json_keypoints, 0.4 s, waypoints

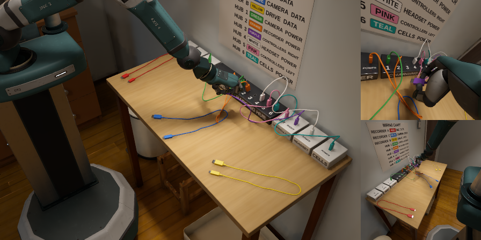R 371 601 88, -10 21 -97, 69 71 9, 5, tips 17 33 106, 18 60 108, 6 45 63. Base. Camera 1118 -58 897, -63 38 -68, 55 83 -5
{"arm": {"points": [382.4, 575.3, 204.7, 361.8, 592.1, 87.0, 379.3, 610.0, 89.2], "thumb": [17.1, 32.5, 106.4], "index": [18.1, 60.4, 107.9], "middle": [6.3, 44.9, 62.8]}, "base": [0.0, 0.0, 0.000]}

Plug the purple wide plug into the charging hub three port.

{"arm": {"points": [382.4, 623.3, 221.7, 388.8, 618.8, 101.6, 396.9, 637.0, 103.0], "thumb": [17.2, 36.6, 104.5], "index": [19.0, 54.9, 105.3], "middle": [6.0, 44.7, 62.8]}}
